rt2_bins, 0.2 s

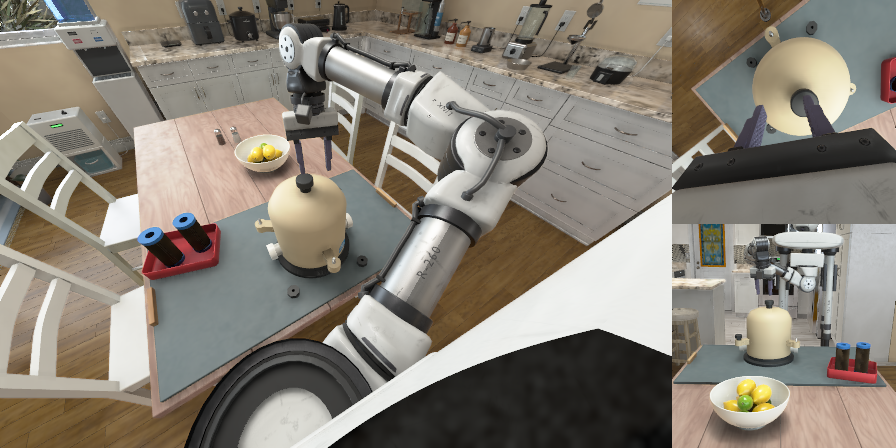R 668 -198 338, -19 4 -98, 24 97 0, 52. Base. Head -27 49. Camera 239 -35 653, 58 -30 -75, -45 -89 0

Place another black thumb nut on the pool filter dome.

0 116 142 125 128 128 158 135 128 128 128 128 128
